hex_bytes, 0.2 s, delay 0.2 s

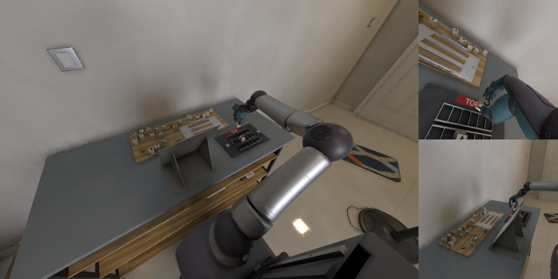R 178 524 690, 0 100 0, -32 0 95, 17, tips 16 30 124, 23 63 125, 6 62 125, -11 42 56, -22 41 51. Base. Head -31 44. Camera 1370, 0 70 71, 100 0 0

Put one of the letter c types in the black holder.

7957D48187F380279AF80800800800800800800800800800800800800800800800800800800800800
